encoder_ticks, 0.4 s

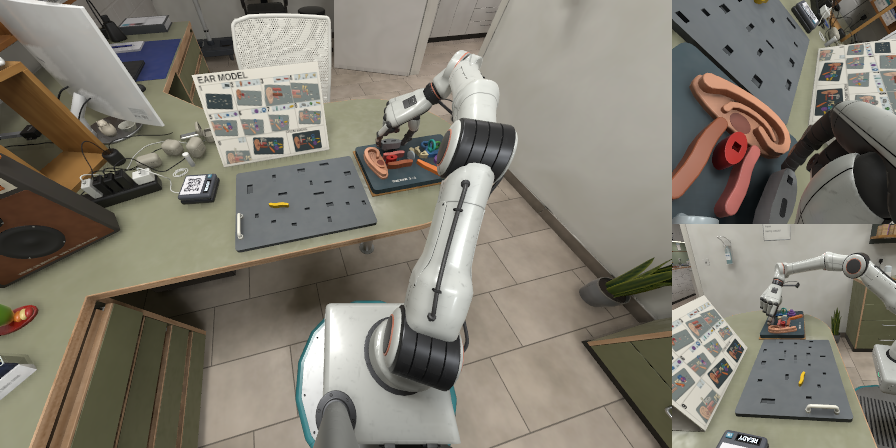R joints 17 47 53 8 104 -156, 755 -58 64, 25 5 -97, -12 99 2, 48, tips 22 20 177, 21 114 178, 9 64 89, -14 61 80, -31 60 72. Torso joints 297. Camera 13 156 602, 56 0 -83, 0 -100 0
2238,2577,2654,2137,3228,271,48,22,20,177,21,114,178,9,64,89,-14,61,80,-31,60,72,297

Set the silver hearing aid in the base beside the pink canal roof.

2238,2577,2669,2145,3213,262,33,22,34,176,22,101,177,9,64,89,-14,61,79,-30,59,72,297
